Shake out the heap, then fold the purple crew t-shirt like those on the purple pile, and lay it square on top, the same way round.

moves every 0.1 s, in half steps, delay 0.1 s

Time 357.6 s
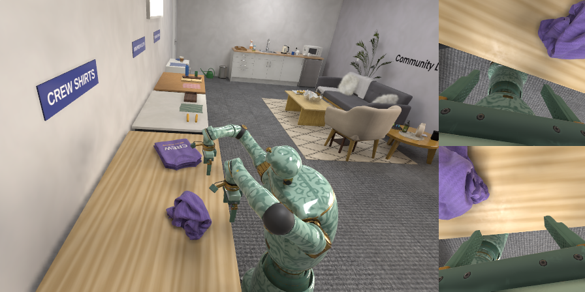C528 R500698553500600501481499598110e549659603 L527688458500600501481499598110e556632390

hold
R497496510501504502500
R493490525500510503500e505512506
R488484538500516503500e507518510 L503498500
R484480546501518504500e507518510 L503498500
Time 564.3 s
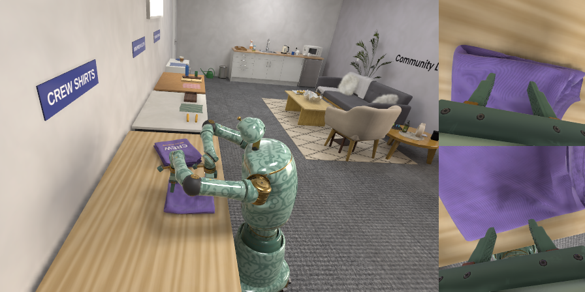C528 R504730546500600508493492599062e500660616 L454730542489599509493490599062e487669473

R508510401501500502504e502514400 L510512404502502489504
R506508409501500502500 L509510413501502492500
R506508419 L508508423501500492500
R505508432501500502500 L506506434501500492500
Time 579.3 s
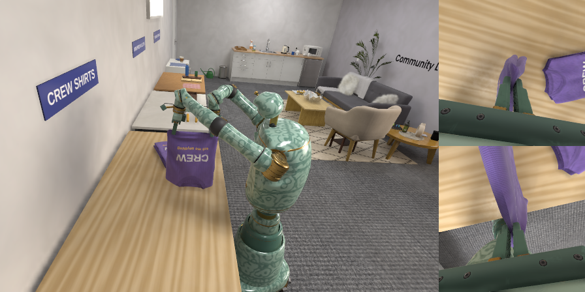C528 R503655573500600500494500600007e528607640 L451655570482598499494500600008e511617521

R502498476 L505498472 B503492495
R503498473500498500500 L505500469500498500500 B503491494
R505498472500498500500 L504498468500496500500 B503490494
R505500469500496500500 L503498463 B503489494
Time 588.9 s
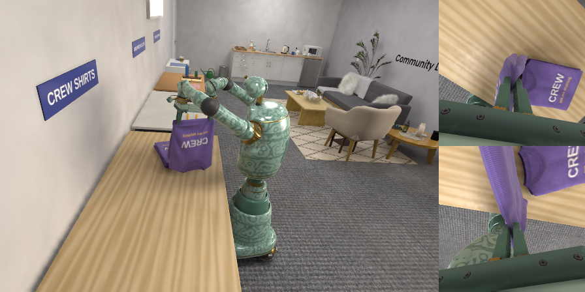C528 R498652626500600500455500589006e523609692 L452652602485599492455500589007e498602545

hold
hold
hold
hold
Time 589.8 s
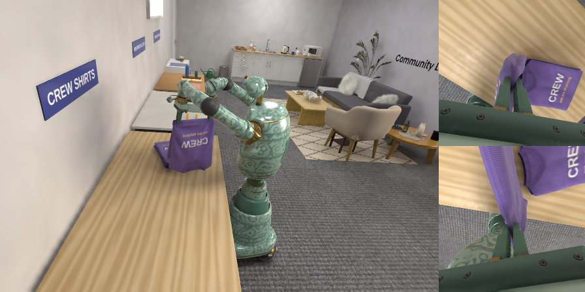C528 R498652626500600500455500589006e523609692 L451652602485599492455500589007e498602545

R481538526494498495500 L481538526492498499500
R483538524492498496500 L481538526493498497500
R486536522493500497500 L484536522493500497500
R485534523493500497500 L484536522493500497500
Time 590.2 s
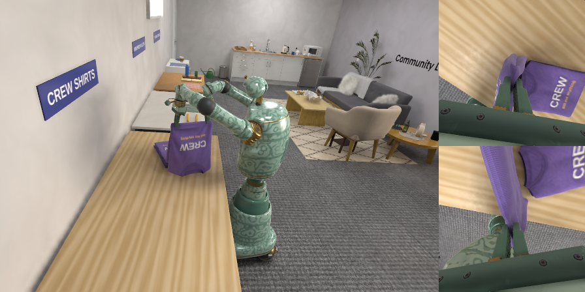C528 R494661631503600495454506589006e521616698 L448661608487598487454506589007e494605552

R484532529495500496500 L482532530493500500500
R481530536495500496500 L481528536492500503500
R481526538496500498500e496540532 L481526538494502505500
R482524537496500498500e499536533 L481524538494500505500
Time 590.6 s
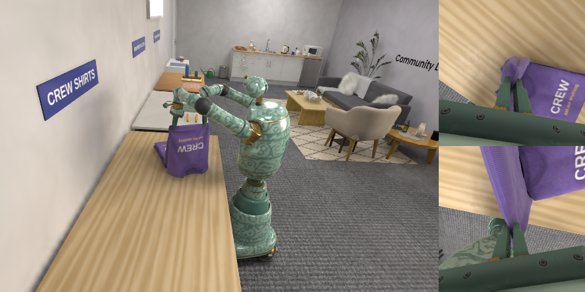C528 R490668638505599491455511589006e520623705 L444668614487597482455511588007e490608561

R482526537496500498500 L480524537494500505500
R481528538496500498500 L482526537494500505500
R481528538497500500500 L481528538494502505500
R481530536497500500500 L480530537495502506500
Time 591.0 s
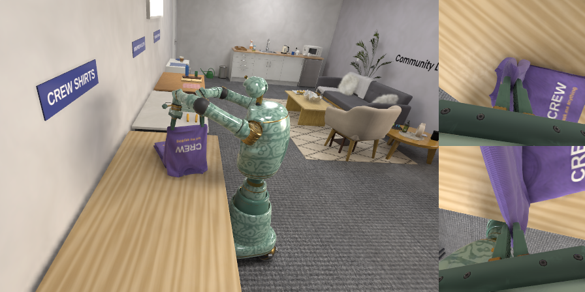C528 R486674646507599488455514588006e520630712 L440674622484596477455514588007e488612572

R481532536 L481532536495500506500
R481532536 L481532536496500505500
R482532537498500501500 L481532538496502505500
R482532537497500500500 L481532538496502505500
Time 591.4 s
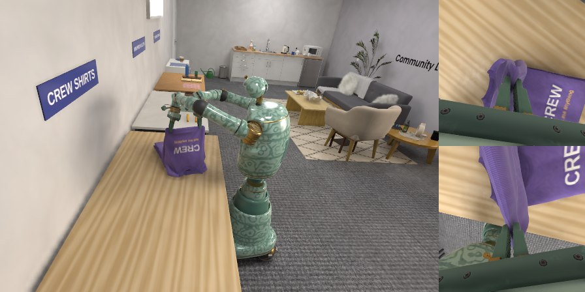C528 R482681654507599487455515588006e521637717 L435681630481595474455515588007e486618583

R481532538 L482532537496500505500
R480532537 L481532536496500505500
R481532536499500498500 L480532537495502506500
R483530534497500500500 L481530536495502506500
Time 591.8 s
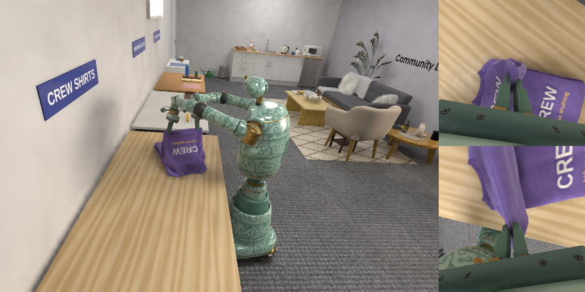C528 R478688662508599486455516588006e522643721 L431688638479593471455516588007e486626595

R489518523 L489518523
hold
hold
hold
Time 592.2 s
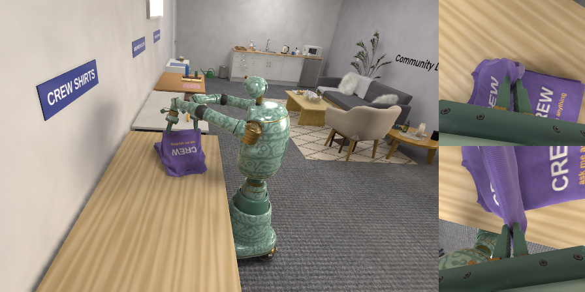C528 R476692666508598485455518588006e523646724 L429692642477592470455517588007e488632603

hold
hold
L501498502
hold
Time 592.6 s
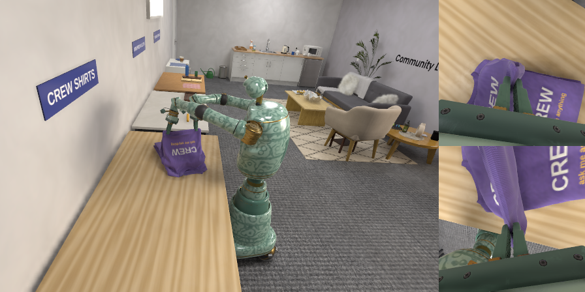C528 R476692666508598485455517588006e523646723 L429692642476592470455517588007e488632603

L501498502
hold
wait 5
R502500499
R502500496 L502498496
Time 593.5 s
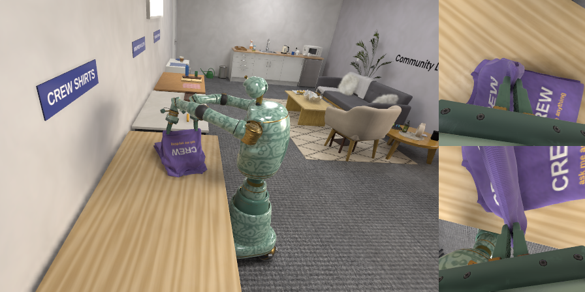C528 R476692666508598485455517588006e523646723 L429691643476592470455517588007e488632603

R503498493 L503498493 B501498499
R503498490 L502498489 B502497499
R502498489500498500500 L503500488 B502496498
R502500486 L503500483 B503495498
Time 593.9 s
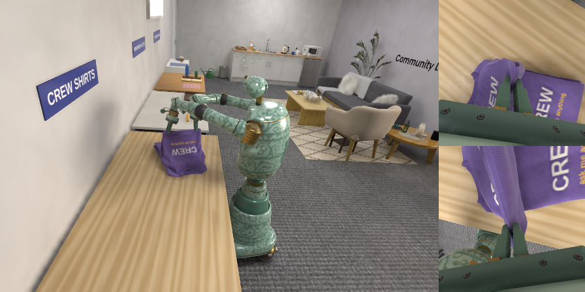C528 R476692665508599485456517588006e523646724 L429691642476592470455517588007e487631602

R503498480 L504498478500498500500 B504493497
R504498478 L504498475 B504492497
R502500476500498500500 L505500472 B504491497
R505500472 L505498469499498498500 B505490497
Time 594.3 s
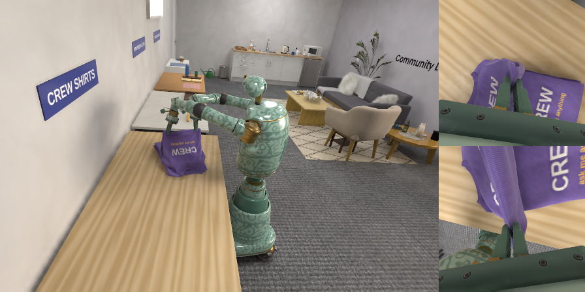C528 R476692666508599485456517588006e522646725 L429692642476592470455517588007e485629601

R507498468500498500500 L505498466 B506489496
R504498468e492506479 L506500464500498500500 B506489495
R505500466500498500500 L506500461 B506488495
R506500461 L507498458500498500500 B507487495
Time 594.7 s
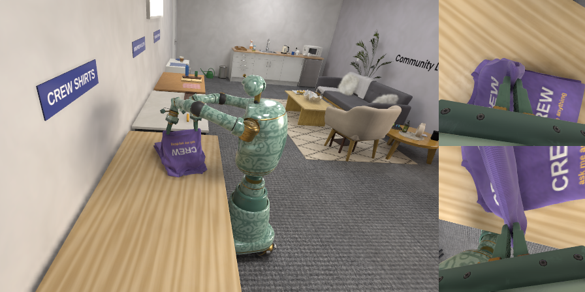C528 R476692666508599485456517588006e520646726 L429692642476592470456517588007e482626599

R506498461500498500500 L507498458500496500500 B507486495
R505498462 L506500457 B507486495
R505498459498496501500 L507500455499498498500 B508486495
R506498457 L508498453499496498500 B508485494
